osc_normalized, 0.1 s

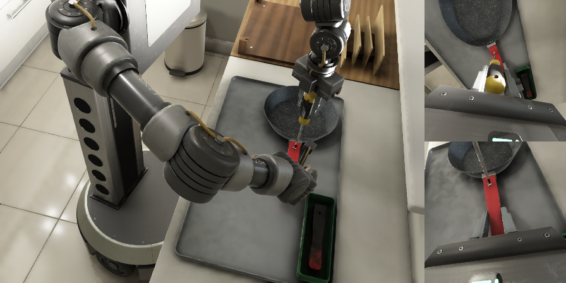R 533 -68 39, -14 71 -69, 98 19 0, 27. L 520 2 208, 1 0 -100, 91 -42 1, 33. Base. Camera 588 -800 941, -24 61 -76, 90 43 6

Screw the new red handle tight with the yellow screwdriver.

[0.000, 0.000, 0.000, 0.000, 0.000, 0.000, 0.99, 0.000, 0.004, 0.004, 0.000, -0.001, 0.341, 0.58, 0.000, 0.000, 0.000]
